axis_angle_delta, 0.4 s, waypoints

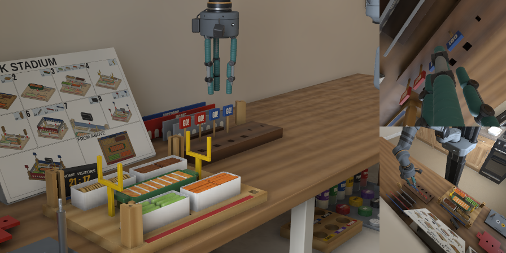R 646 43 157, 0 0 -100, -11 -99 0, 40. Base. Camera -335 1132 456, 68 -68 -27, -71 -71 0

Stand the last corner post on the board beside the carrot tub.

position: 5.7 -15.4 -0.7; rotation: -0.03 -0.02 -1.00 13.9
base: 0.0 0.0 0.0
